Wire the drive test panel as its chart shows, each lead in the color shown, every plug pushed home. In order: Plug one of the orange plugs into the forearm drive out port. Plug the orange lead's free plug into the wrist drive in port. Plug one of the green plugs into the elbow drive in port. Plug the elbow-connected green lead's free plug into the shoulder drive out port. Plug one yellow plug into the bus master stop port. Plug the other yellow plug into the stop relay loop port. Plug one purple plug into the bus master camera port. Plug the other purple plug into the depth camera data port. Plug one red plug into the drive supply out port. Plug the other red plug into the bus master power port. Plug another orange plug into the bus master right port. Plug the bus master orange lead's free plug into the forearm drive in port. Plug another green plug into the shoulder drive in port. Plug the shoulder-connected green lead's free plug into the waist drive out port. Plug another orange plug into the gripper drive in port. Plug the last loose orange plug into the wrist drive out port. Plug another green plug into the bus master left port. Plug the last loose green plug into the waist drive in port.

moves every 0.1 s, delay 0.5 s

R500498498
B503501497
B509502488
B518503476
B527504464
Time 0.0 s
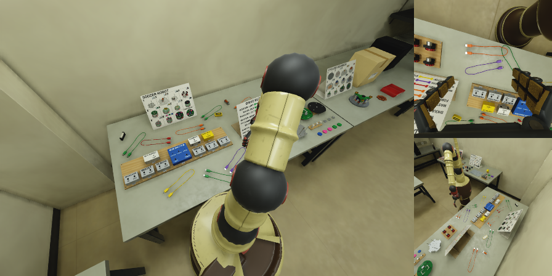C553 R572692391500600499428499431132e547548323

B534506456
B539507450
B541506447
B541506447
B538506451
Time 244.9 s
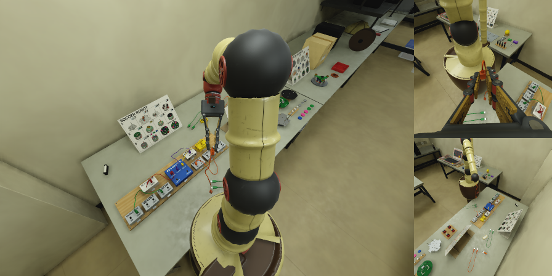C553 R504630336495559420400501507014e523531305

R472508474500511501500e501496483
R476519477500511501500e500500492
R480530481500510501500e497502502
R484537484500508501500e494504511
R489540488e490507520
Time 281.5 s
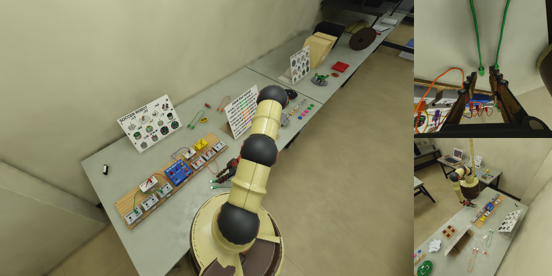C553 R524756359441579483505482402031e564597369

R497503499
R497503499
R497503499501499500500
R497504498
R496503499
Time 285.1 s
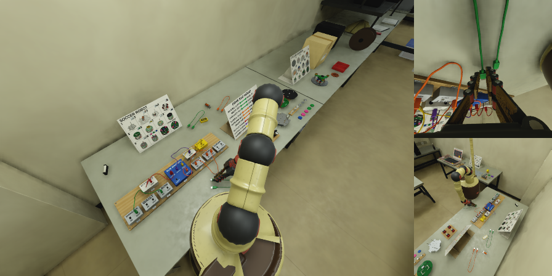C553 R520753359441579483506483402015e560594369

R499482498501500499500
R497465496503499498500
R493454492508497492500
R489454487512496487500
R488459486513495485500
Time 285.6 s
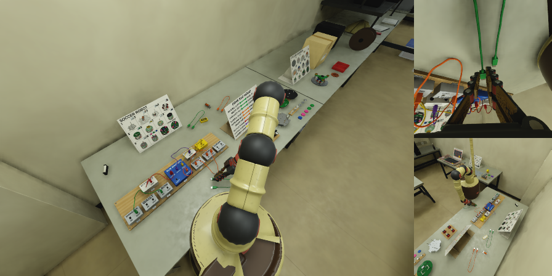C553 R520752358441579483506483402015e560593368

R488466486512494486500
R490472487511494487500e461462465
R492477488510495488500
R492480489509496488500
R492481489508496488500
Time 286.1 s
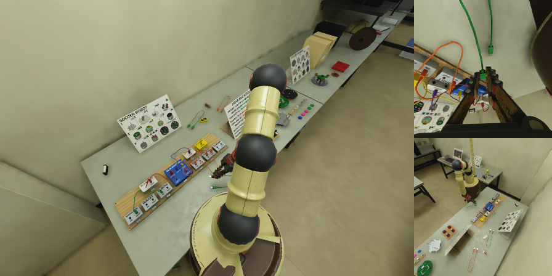C553 R516731355456590494509497400015e546565354

R492482489508496489500
R493483490507496490500
R494483491506496490500
R494483493506496489500
R494483492506496489500
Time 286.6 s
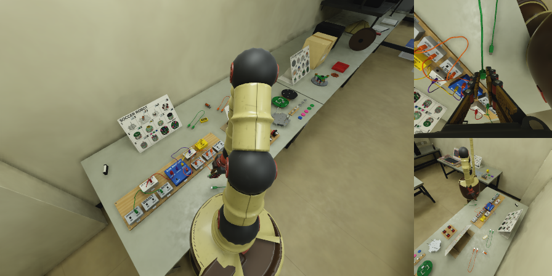C553 R512720349478597508519512403015e528549331

R494481491506496487500
R494478491507495486500e499498451
R494476492507494484500
R494472493507494482500
R494468493508494479500
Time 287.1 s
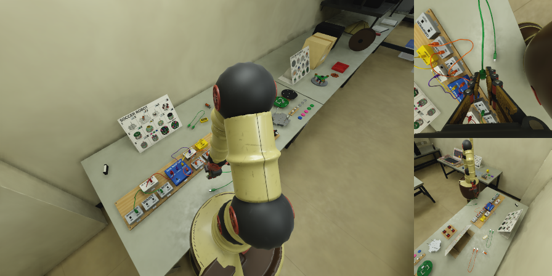C553 R509711346496598519529519406015e520544302

R496464493508494477500
R497461494507494476500
R498457496506495475500
R499454497505495475500
R500450498504496475500
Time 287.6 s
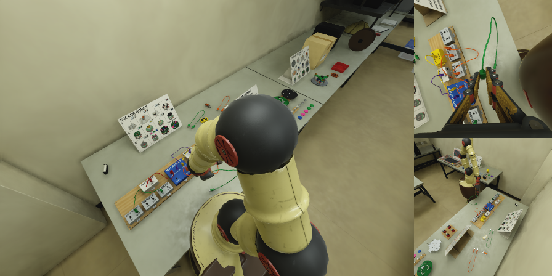C553 R506697342524591534545521413015e521542282

R502445499504497477500
R503439500503499484500
R503436501501500492500
R504437501
R504442501
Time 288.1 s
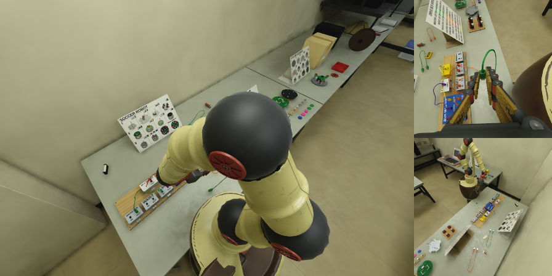C553 R504674340555569547560507420015e516538280

R502451501
R500460502
R500471502
R501480501
R502490501
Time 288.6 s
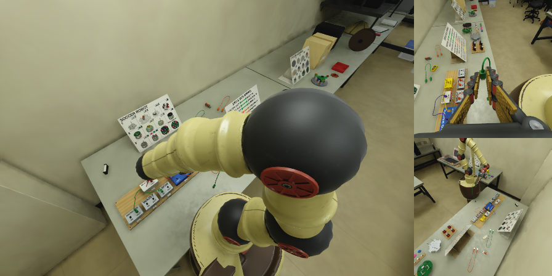C553 R505643340562560550562501422015e532532272

R502496500
hold
hold
hold
hold
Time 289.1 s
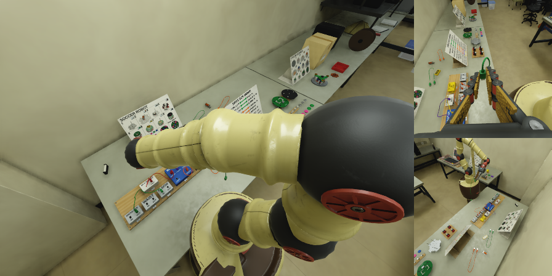C553 R504629340563559550562500421015e539531268

R503499501
hold
R503499501
hold
hold
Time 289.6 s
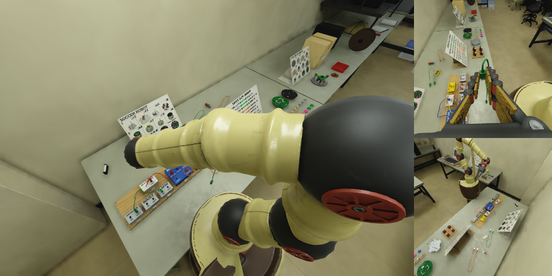C553 R504629340563559550562500421015e539530269

hold
hold
hold
hold
hold
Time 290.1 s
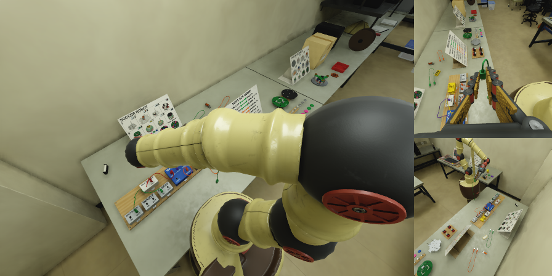C553 R505630340563559550562500421015e539531268

hold
hold
hold
hold
hold
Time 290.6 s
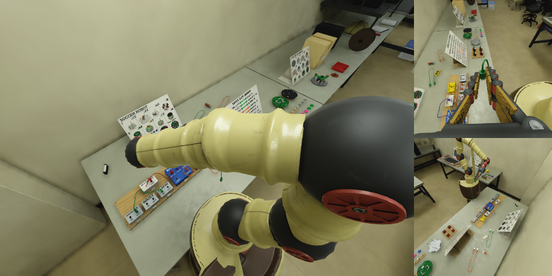C553 R505630340563559550562500421015e539531268

hold
R498486500500498500500
R493476501500497500500
R488480502500496500500
R484492504501495500500
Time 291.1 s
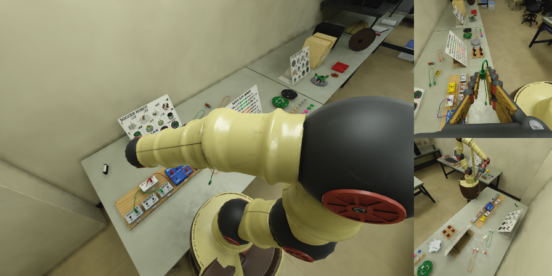C553 R505630340563559550562500421015e539531268

R477499506501494499500
R471497507500494500500
R466482508500493500500
R463468509500493501500
R458474510500492501500
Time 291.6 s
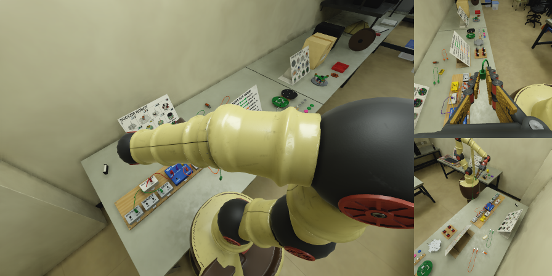C553 R499623341560559553566500425015e540530269

R453489512500492500500
R446499514501491500500
R440501516501491500500
R440500516501491500500
R441499515500491501500
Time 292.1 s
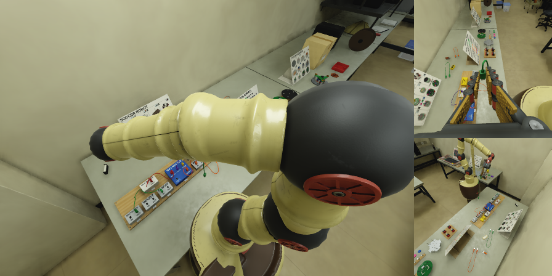C553 R480614345554559560575500433015e532529272

R441498515500490501500
R441498516501490501500
R441499516501490501500
R440500516500491501500
R440499516500491501500
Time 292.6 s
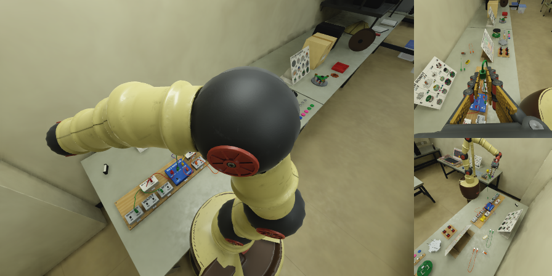C553 R447614354544559568584499446015e511530279

R441498517501491501500
R445498516501491501500
R450501514501491501500
R455516513501492501500
R460529512501492501500
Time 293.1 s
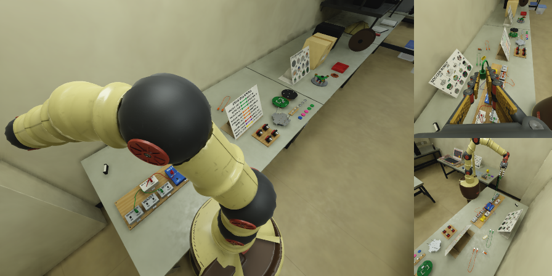C553 R414614362533559573591499459015e489536284

R465523511501493501500
R470512509500493501500
R477520507500494501500
R483539506500495501500
R487552505
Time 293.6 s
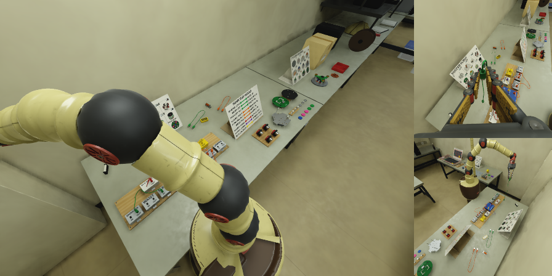C553 R389622368523559578596499471015e471545289

R490554503
R496551499
R502546492
R507544477500501501500
R509544462500502500500
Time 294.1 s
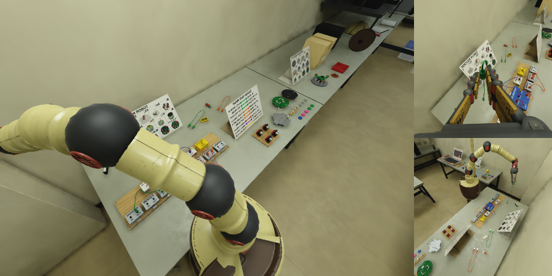C553 R378637371518559579598500478015e460555292

R509541451500505500500
R509537446500508500500
R510535447499510500500
R511538449499511500500
R512540451499512500500
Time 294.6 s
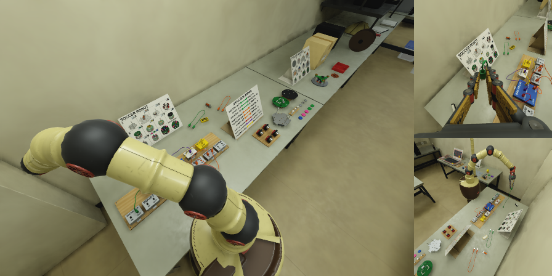C553 R378663363518558579597501477015e452564289

R512542452499513500500
R511543453499513500500
R511543454499514500500
R511544455499514500500
R511546456499514500500
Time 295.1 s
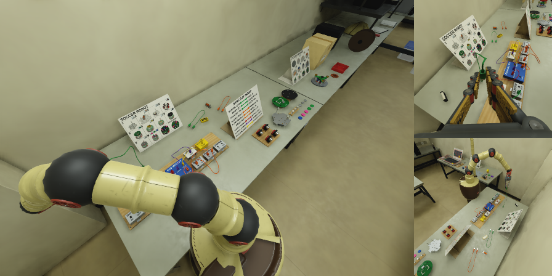C553 R384685334533558574591501459015e443575279

R511549459499513500500
R510550463499512501500
R509549469499511501500
R506545476499510501500
R504528487499507500500
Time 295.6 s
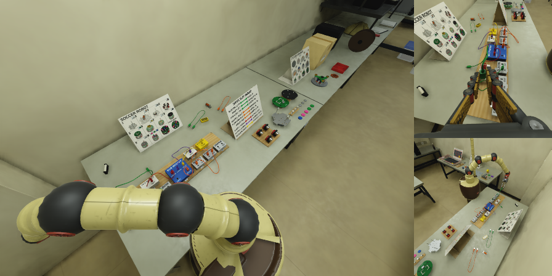C553 R388707312549558565580500440015e432594270

hold
hold
hold
hold
hold
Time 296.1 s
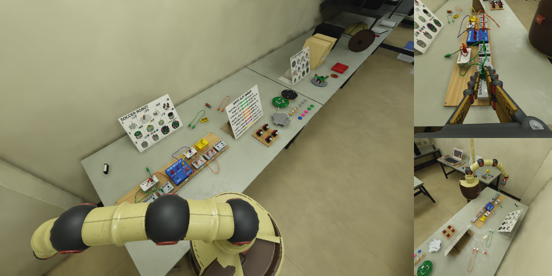C553 R392731298560558556568500427015e426616266

hold
R500498500
hold
hold
hold
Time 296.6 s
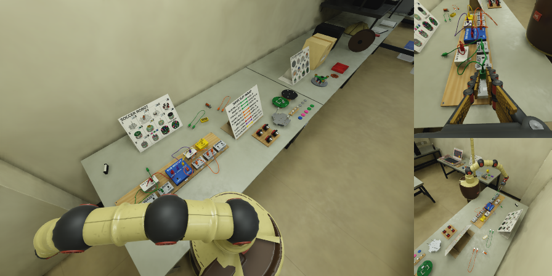C553 R391730298560558555568500427015e425615266

R502511497500503501500
R502523494500505501500
R503524495
R502515496500501500500
R502505498
hold
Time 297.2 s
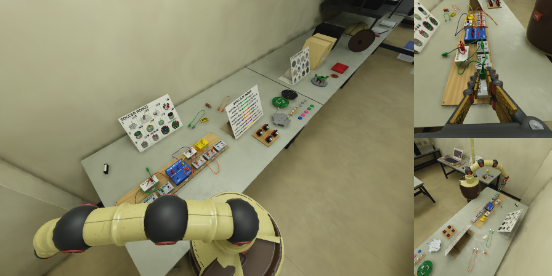C553 R391730298560558555568500426015e425617266

hold
hold
R501499500
hold
hold
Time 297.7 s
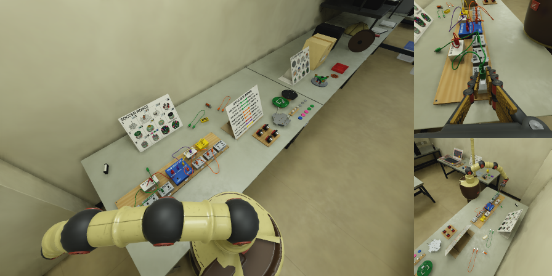C553 R392740296562558552564500424015e424624266

R502498500
hold
hold
hold
R501499500
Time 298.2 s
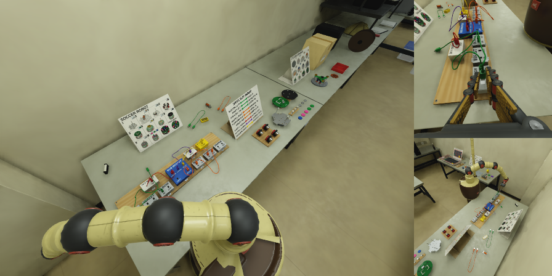C553 R392740296562559552564500424015e424625266

R500501499500501500500
R499503499
R499504499
R499503500500500501500
R501502500
R502502501
R503502501
R503501501
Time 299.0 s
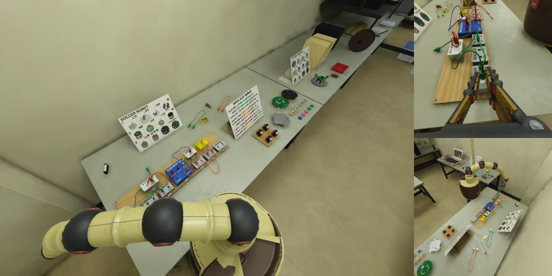C553 R391741295563558552564500423015e423627266

R503501501
R503501501
R502501500
R501502500
R501503500
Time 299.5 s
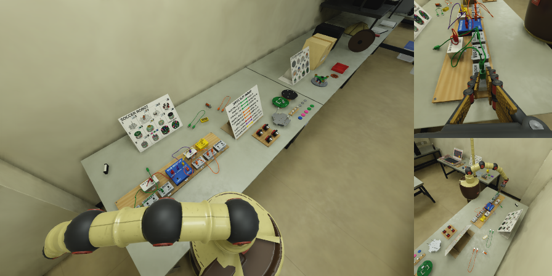C553 R391743296562559552564500423015e423629266

R501503500
R502505500499500502500
R502505500
R502505501498500502500
R503506501498500502500
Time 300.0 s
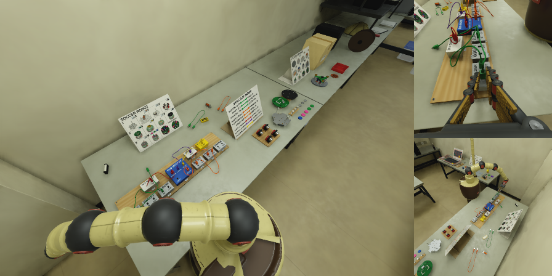C553 R391745296562559552564500423015e423630266

R503508501
R504509501
R503508501
hold
hold
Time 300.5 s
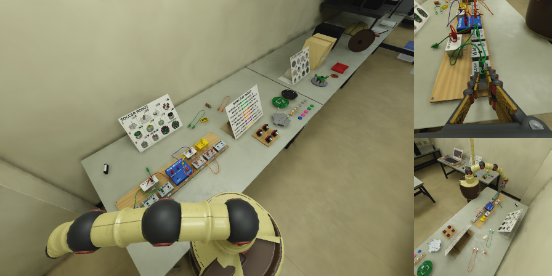C553 R390747296562560551563500423015e422631267

R504502501
R504499501498500502516
R504498501
hold
hold
